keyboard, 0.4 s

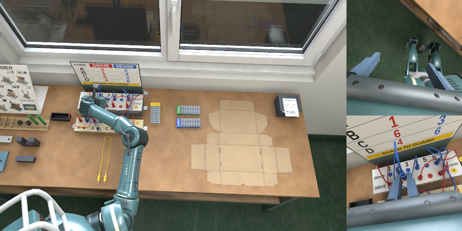R -367 1246 724, 4 74 67, 100 1 -6, 13. L -712 1080 109, 0 100 0, 94 0 34, 110. Base. Camera 2196, 1 89 45, 100 -1 0

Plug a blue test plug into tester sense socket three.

R> d11 f53 w40 i4 q1 l1 x13
